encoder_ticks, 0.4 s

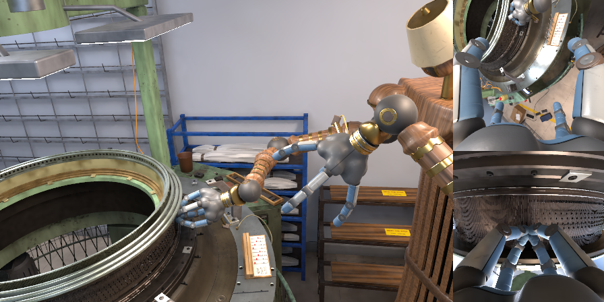R joints 34 74 -88 99 5 -78 36, 944 -139 223, 93 -18 -32, 36 65 67, 4, tips 0 -11 178, 11 0 178, 0 12 179, -12 0 179. L joints 68 92 -45 119 -75 88 -78, 602 257 510, 48 -43 -76, -70 -71 -4, 195, tips 0 110 179, 110 0 179, 0 -110 179, -110 0 179. Torso joints 541. Camera 906 1032 996, -12 -90 -41, -98 17 -7
2431,2889,1050,3173,2100,1166,2453,4,0,-11,178,11,0,178,0,12,179,-12,0,179,2818,3099,1537,3407,1195,3052,1166,195,0,110,179,110,0,179,0,-110,179,-110,0,179,541

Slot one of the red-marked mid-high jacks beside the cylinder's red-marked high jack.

2431,2889,1050,3173,2102,1166,2452,22,0,-20,179,20,0,179,0,22,179,-22,1,179,2818,3099,1537,3407,1195,3052,1166,195,0,110,179,110,0,179,0,-110,179,-110,0,179,541
